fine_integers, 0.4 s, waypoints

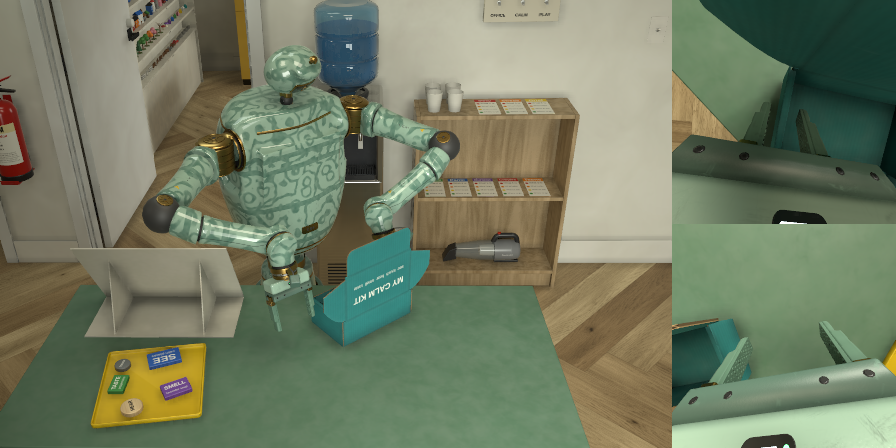R 459 -269 910, 25 0 -97, -2 -100 0, 91. L 442 95 859, 42 -1 -91, -2 -100 1, 35. Base. Camera 1693 -1036 2002, -70 52 -49, 60 80 -3
45910,-26919,91021,31151,-333,3938,9066,44210,9511,85884,30605,-209,6675,3528,0,0,0

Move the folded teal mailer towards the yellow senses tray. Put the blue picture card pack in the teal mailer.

44792,-38669,89742,31155,-1177,3090,10064,44700,11769,92363,28211,-5837,7241,4028,-4,6,1
